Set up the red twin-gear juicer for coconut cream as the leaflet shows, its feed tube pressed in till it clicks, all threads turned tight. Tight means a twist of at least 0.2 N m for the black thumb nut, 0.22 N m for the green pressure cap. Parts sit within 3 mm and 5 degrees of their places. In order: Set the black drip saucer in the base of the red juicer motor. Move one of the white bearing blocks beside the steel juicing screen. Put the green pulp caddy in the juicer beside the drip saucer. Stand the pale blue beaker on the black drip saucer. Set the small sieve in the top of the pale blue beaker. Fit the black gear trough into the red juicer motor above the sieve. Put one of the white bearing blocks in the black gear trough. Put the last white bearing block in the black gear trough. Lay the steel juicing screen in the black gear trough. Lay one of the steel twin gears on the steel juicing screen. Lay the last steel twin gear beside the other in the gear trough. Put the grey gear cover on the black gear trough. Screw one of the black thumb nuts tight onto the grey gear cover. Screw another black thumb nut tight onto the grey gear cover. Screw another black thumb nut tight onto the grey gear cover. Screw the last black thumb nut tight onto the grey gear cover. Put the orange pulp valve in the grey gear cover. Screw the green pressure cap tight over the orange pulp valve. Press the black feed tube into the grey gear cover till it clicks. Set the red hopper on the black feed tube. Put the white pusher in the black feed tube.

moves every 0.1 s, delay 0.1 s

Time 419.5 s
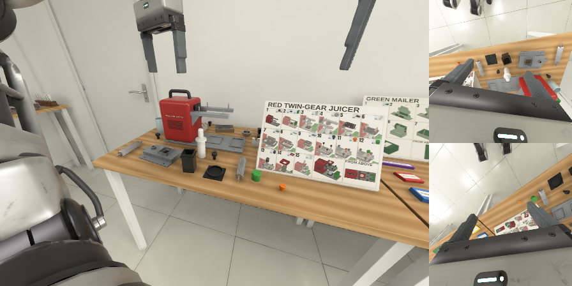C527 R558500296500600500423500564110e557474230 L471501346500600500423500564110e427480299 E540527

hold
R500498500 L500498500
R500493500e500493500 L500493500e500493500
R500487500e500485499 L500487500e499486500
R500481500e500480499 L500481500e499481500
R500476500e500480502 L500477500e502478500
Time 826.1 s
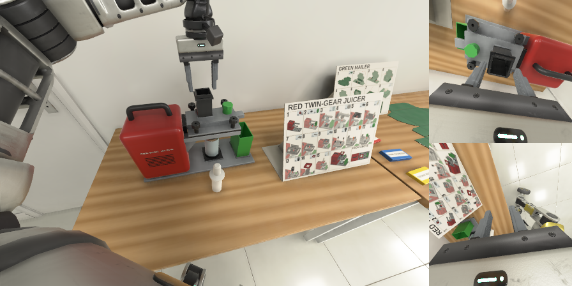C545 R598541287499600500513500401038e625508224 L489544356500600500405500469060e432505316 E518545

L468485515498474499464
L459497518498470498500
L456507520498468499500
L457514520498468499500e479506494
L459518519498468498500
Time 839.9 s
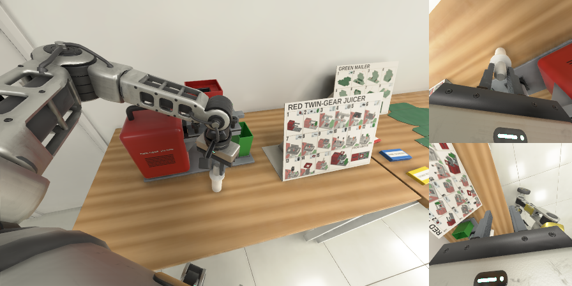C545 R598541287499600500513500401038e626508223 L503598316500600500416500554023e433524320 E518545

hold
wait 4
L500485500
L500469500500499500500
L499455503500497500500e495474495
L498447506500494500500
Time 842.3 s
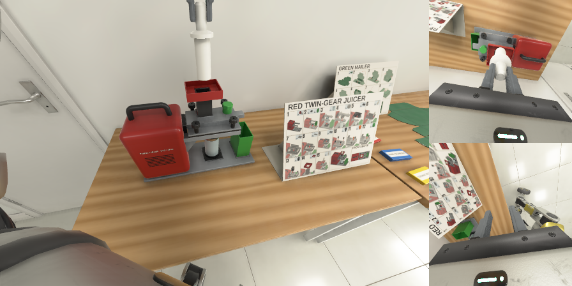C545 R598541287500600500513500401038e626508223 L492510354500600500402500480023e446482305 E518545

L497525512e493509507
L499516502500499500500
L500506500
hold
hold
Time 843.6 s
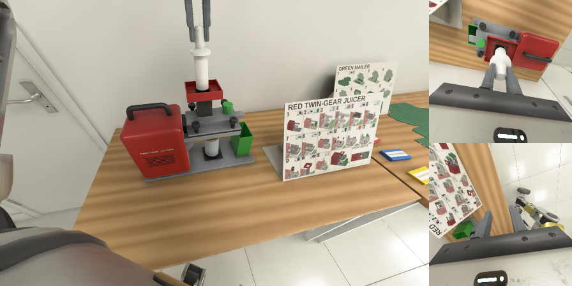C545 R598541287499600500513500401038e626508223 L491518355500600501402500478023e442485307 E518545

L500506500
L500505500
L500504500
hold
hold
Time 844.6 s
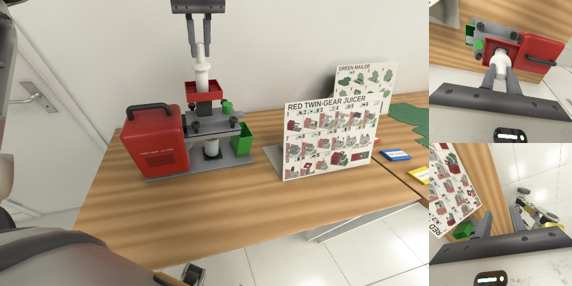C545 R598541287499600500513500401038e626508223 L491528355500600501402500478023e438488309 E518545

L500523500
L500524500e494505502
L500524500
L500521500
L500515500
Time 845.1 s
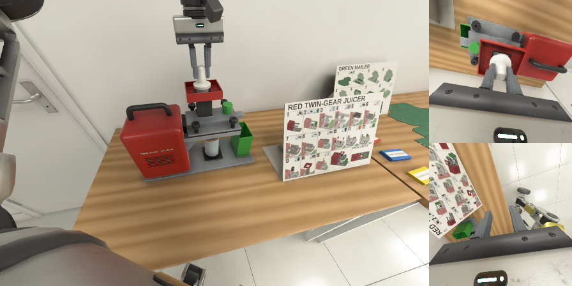C545 R598541287500600500513500401038e626508223 L491541355500600501402500478023e435492310 E518545

L500508500
hold
hold
L500501499500500500513
hold
hold
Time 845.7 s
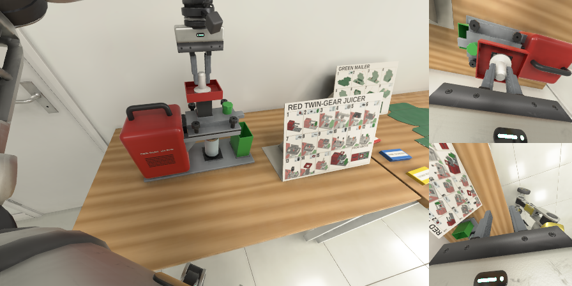C545 R598541287499600500513500401038e626508223 L491543355500600501402500478036e434492311 E518545

hold
L500493501
L500481501
L498472499
L493470497
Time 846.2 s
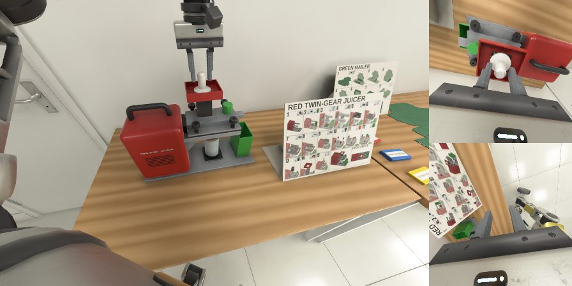C545 R598541287499600500513500401038e626508223 L491536355500600501402500478036e435490310 E518545

L480472494
L464475490e472491485
L452483487
L447495485
L452507487
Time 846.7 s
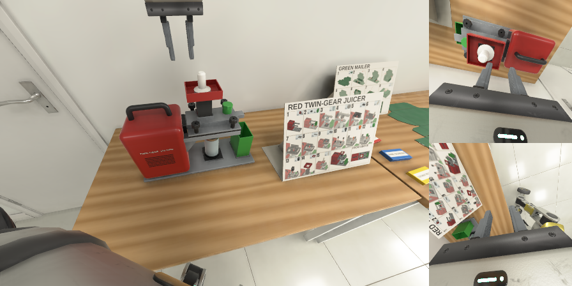C545 R598541287499600500513500401038e626508224 L471525350500600501402500478036e419488302 E518545

L465515490
L480514494
L492507498
hold
L500500500
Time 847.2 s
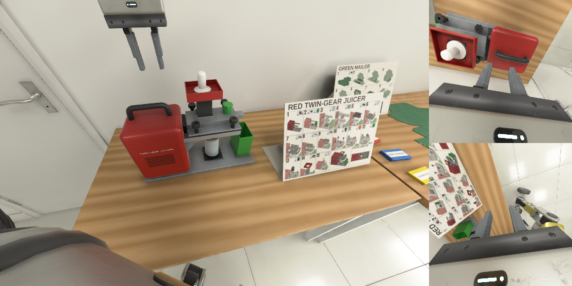C545 R598541287499600500513500401038e626508223 L461530347500600501402500478036e409493299 E518545

hold
hold
hold
hold
hold
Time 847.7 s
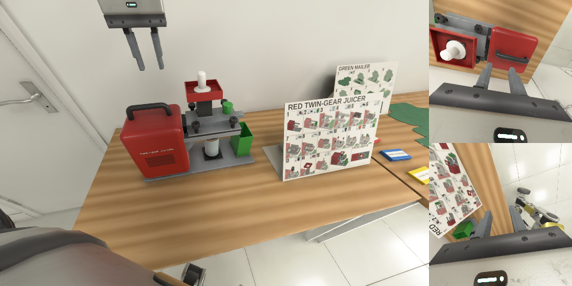C545 R598541287499600500513500401038e626508223 L461530347500600501402500478036e409493299 E518545

hold
hold
hold
hold
hold
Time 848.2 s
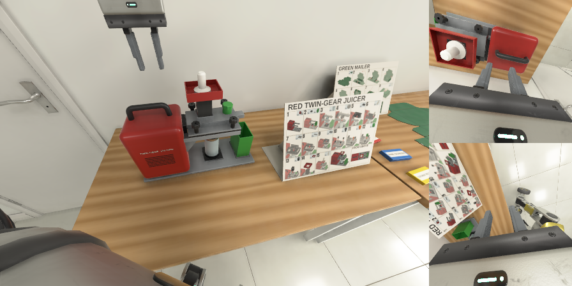C545 R598541287500600500513500401038e626508223 L461530347500600501402500478036e409493299 E518545

done
